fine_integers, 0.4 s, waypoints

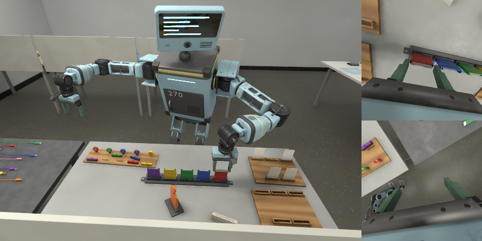R 407 -603 197, 0 0 -100, 1 -100 0, 110. L 461 323 104, 1 -1 -100, 29 -96 1, 62. Base. Camera 1147 351 816, -79 -28 -55, -34 94 1
40725,-60272,19728,31397,178,58,11000,46051,32334,10390,30999,4583,68,6221,0,0,0

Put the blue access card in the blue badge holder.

40708,-60307,19735,31418,-1,-6,11000,44368,37043,13390,31050,4594,-18,6220,-78,-41,0
